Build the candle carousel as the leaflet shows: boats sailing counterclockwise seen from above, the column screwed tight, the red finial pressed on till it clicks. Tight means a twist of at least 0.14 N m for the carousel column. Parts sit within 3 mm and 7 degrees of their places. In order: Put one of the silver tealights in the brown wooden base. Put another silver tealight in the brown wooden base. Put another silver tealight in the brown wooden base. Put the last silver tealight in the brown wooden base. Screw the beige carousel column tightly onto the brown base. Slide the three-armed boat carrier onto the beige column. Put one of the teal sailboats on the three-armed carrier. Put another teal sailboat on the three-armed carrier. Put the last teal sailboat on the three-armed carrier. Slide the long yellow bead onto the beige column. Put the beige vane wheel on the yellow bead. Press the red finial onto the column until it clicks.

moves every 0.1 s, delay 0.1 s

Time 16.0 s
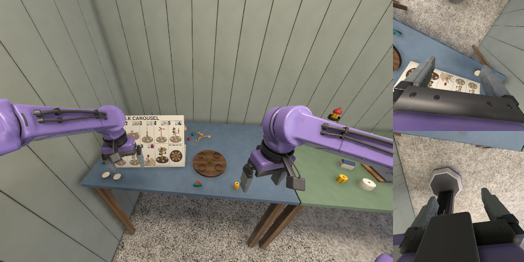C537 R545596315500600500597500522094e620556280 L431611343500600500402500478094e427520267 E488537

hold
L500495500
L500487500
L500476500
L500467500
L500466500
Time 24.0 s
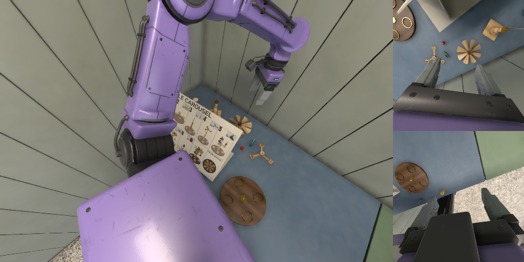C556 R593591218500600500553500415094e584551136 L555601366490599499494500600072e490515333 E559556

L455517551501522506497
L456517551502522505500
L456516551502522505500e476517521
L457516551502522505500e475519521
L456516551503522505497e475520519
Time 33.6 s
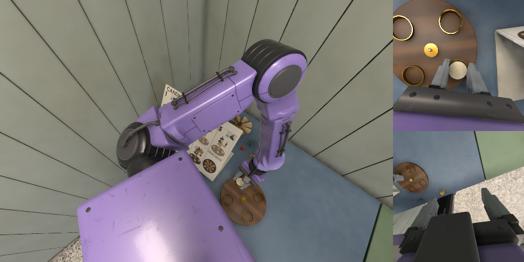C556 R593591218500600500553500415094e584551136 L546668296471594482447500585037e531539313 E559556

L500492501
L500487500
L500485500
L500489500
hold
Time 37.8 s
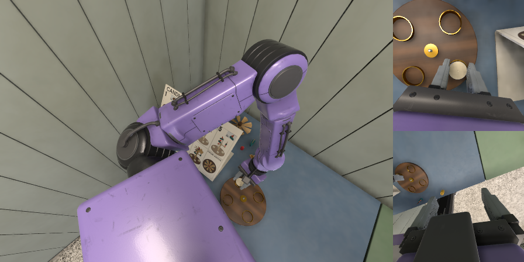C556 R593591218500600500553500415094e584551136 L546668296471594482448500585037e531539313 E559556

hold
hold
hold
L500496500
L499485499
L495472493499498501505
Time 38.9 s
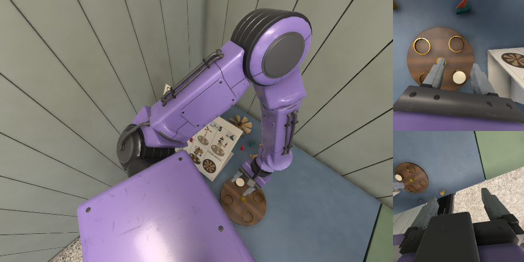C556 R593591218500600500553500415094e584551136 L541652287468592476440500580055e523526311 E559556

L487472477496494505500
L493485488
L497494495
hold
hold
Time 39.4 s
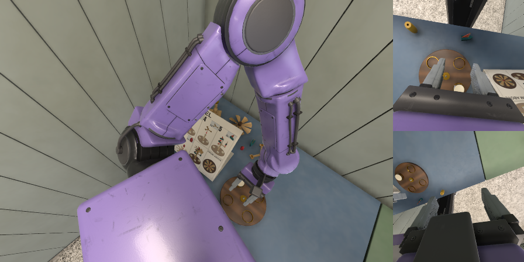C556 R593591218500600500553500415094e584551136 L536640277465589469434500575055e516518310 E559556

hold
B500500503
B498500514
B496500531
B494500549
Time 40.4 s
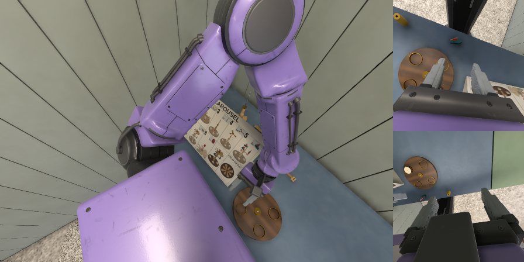C556 R593590218500600500553500415094e584550136 L536640277465588469434500575055e516519310 E559556

B497500527
R501501499 L501500499
R501501498 L502500499
hold
hold
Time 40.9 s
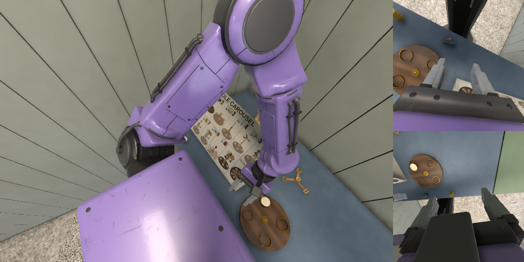C556 R593591218500600500553500415094e584550136 L536640277465588469434500575055e516519310 E559556

hold
hold
hold
hold
hold
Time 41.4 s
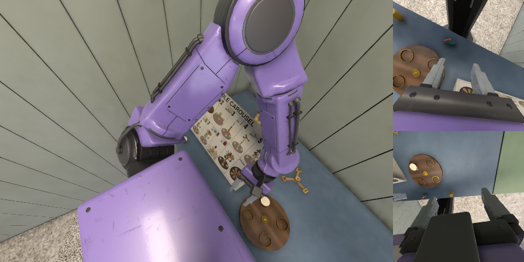C556 R593591218500600500553500415094e584551136 L536640277465588469434500575055e516519310 E559556

E487500
E460500
E425500
E396500
E381500
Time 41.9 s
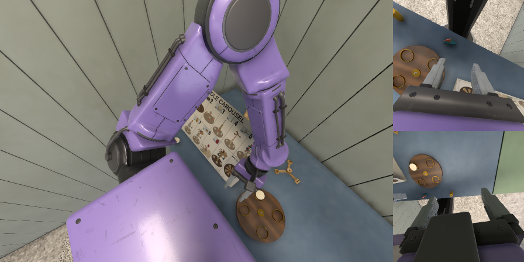C556 R594591231500600500563500423094e596551148 L530640282470588465424500565055e506519312 E551556

E383500
E404500
E438500
hold
hold
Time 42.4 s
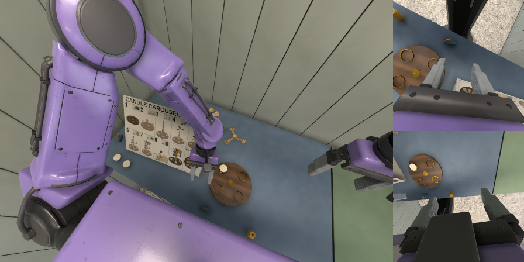C556 R582591282500600500595500468094e627551213 L500640292493588454401500516055e465519305 E519556

hold
hold
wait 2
L488501502499501500503
L474502505498502500505
L456503508496503501500
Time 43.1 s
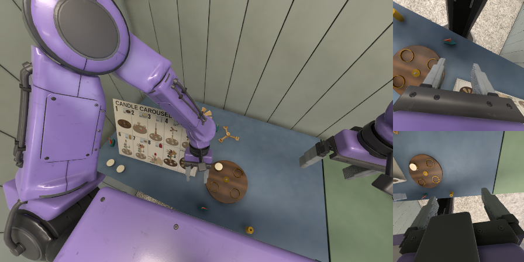C556 R580591285500600500596500472094e628551218 L497640292494588454401500512058e461519303 E517556

L443505510495503501500
L436507512495502501500
L434508512495501501500
L434510511495499501500
L435511511495497501500
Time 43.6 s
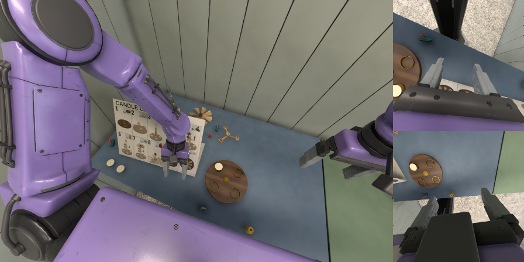C556 R580591285500600500596500472094e628551218 L474643296493585448401501515060e449519308 E517556

L436513511495496502500
L438513512495495502503
L445513510496494501500
L452511509497494501500
L452512509498493501500
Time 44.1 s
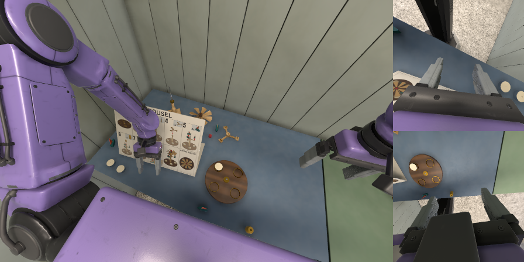C556 R580591285500600500596500472094e628551218 L447648301496581441400501508063e434524312 E517556

L448512511498491501500e468515505
L442513513498489501500e462517503
L439512513498487501500
L442508513500484501500
L448504513501481501500
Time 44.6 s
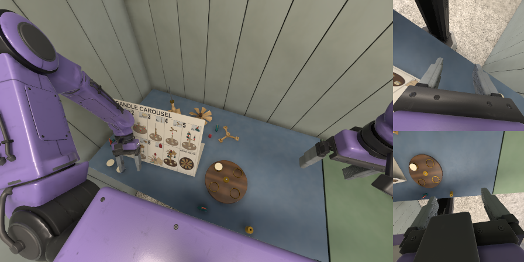C556 R580591285500600500596500472094e628551218 L424653306505578438400501493063e419530314 E517556

L458502513504479501500
L467504512505478502500
L478513509505483502500
L487521505503490502500
L495518502501496501500
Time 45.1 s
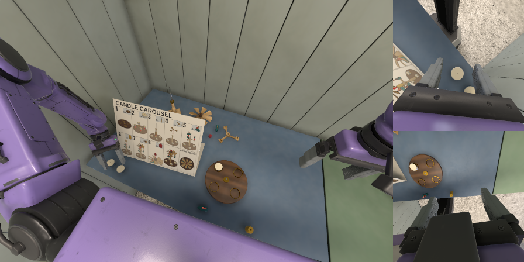C556 R580591285500600500596500472094e628551218 L406656311521581446407500464063e406534310 E517556

L498510501
hold
hold
hold
L501511500
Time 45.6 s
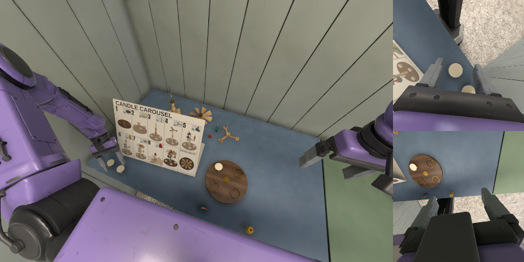C556 R580591285500600500596500472094e628551218 L404660312523582447408500460063e404538311 E517556

L502523500
L502531500
L501529500
L500520500
hold
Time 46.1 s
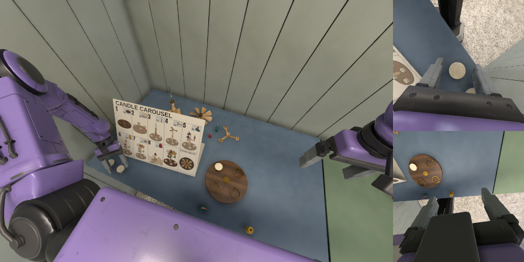C556 R580591285500600500596500472094e628551218 L405669311523582447408500460063e403545314 E517556

hold
L500500500501500500469
hold
hold
hold
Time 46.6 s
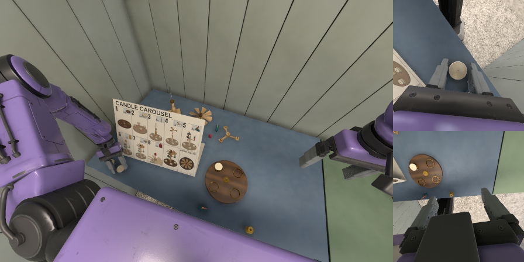C556 R580591285500600500596500472094e628551218 L405672312523582448408500460037e402547315 E517556

hold
hold
L502487499
L506476498500501500500
L522471493500505500500e514471494
L541476487499509500500e523473499
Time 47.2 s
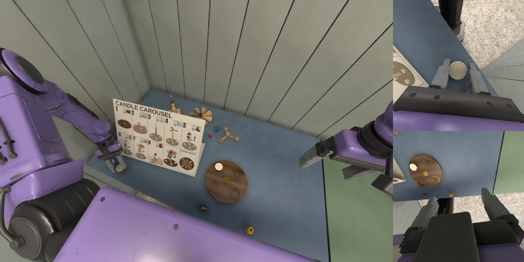C556 R580591285500600500596500472094e629551218 L406667311522583448408500461037e403544313 E517556

L556484483499512500500
L562491481499513500500
L563495481500513500500
L563496480500513499500
L564496481500511499500
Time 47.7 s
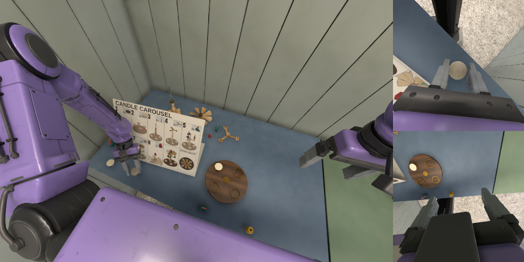C556 R580591285500600500596500472094e628551218 L430661304512582444402499479037e417534316 E517556

L565496481500509499500
L567496482
L566497483500500499500
L560497487499494499500
L554498490499489499500
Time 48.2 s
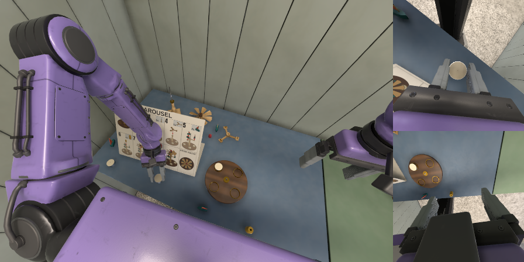C556 R580591285500600500596500472094e628551218 L459659296506582444401499488037e436532319 E517556

L552498492500484499500
L556498493500481499500
L562498492500479499500
L567497491500478499500
L571496490500478499500
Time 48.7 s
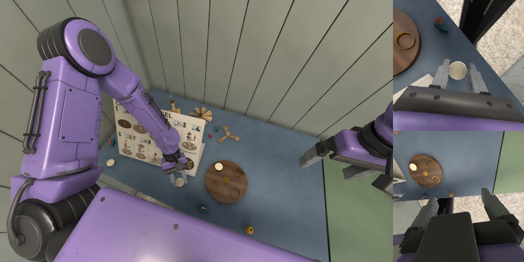C556 R580591285500600500596500472094e628551218 L484659292520582446407499464037e444534320 E517556

L571496490500478499500
L571496490500479499500
L571496491500480499500
L571495491500481499500
L571495490500481499500
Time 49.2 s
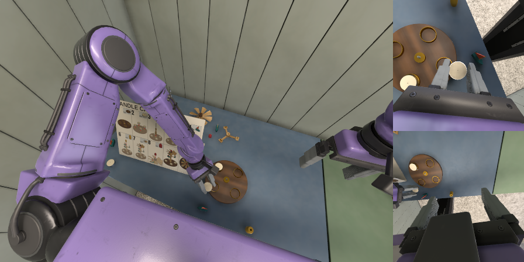C556 R580591285500600500596500472094e628551218 L514657287535582455422499438037e456537320 E517556

L570498490501481499500
L566502491501482499500
L549512494500487499500
L530519498500492498500
L513517500
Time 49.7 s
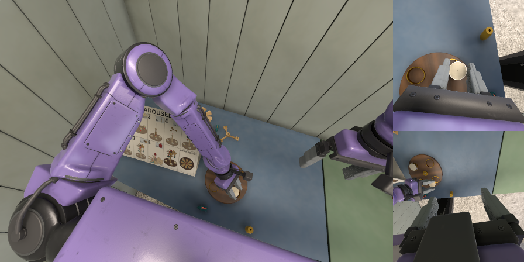C556 R580591285500600500596500472094e628551218 L540659283544583465438499421037e471542317 E517556

L504509502500498499500
hold
hold
hold
L501506501
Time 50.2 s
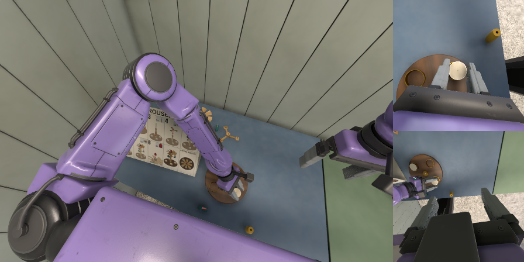C556 R580591285500600500596500472094e628551218 L542662283546582466440500420037e473548318 E517556

L500512502
L499516502
L500514502
L500509501
hold
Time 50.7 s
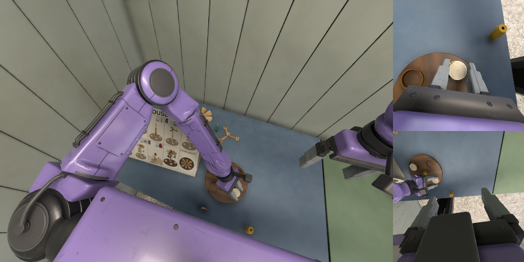C556 R580591285500600500596500472094e628551218 L542667284546582466440500420037e473552320 E517556

hold
hold
L499500499500500500513
hold
L500500500
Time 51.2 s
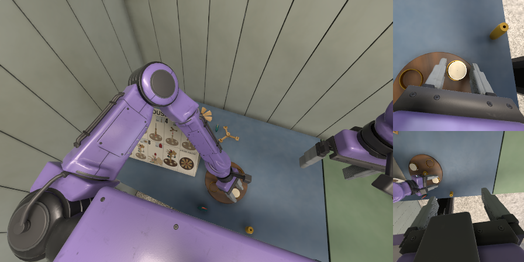C556 R580591285500600500596500472094e628551218 L542668284546582466440500420050e473553320 E517556

hold
L500494500
L499482500
L487475501501504501503
L468477503501510502500
L450486506502515503503
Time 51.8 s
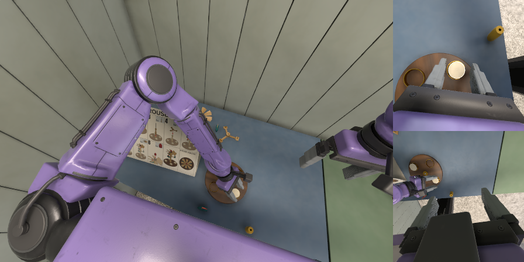C556 R580591285500600500596500472094e628551218 L541663284546582466439501421053e472548319 E517556

L438496508503518503500
L433502509503520503500
L431505509503520503500
L432506511503520503504
L432505512503520503500
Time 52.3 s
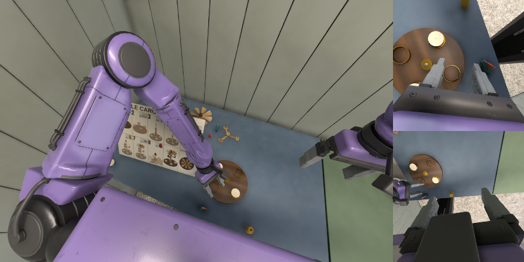C556 R580591285500600500596500472094e628551218 L516660287533585459421501439056e462538318 E517556

L432504514503520503500
L432504516503519503500e476491500
L433503518502519502500e475493501
L433503519502518502500
L436502519502517501503
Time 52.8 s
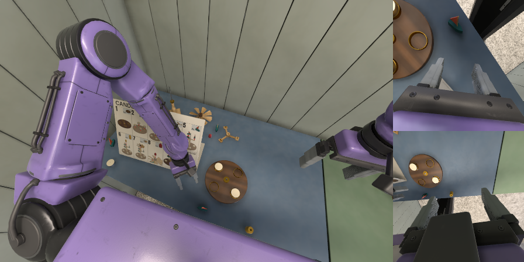C556 R580591285500600500596500472094e628551218 L487662294518588456407501464060e451533319 E517556

L441501518502516501500
L447501517501514501500
L451501517501513502500
L450500517501513502500
L445499519501513501500
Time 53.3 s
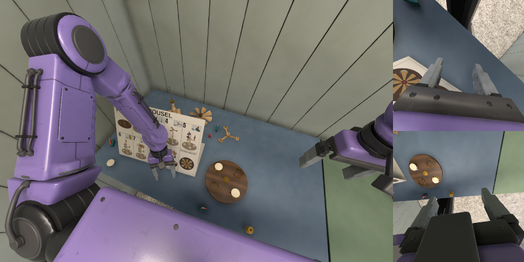C556 R580591285500600500596500472094e628551218 L462662301507589455401501486063e441531319 E517556

L439498520502513501500
L435497521502513501500
L434496519502512501500
L434495519503510501500
L434493517503508501500
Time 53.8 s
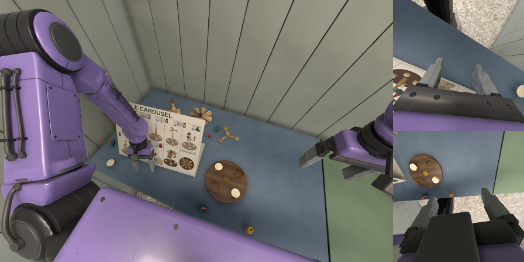C556 R580591285500600500596500472094e628551218 L436661310499590457400501505063e431529316 E517556

L434490516503506500500e466494485
L435488514504504500500e464494482
L435486512504501500500e465494479
L436489511504500501500e468497481
L438495510504500501500
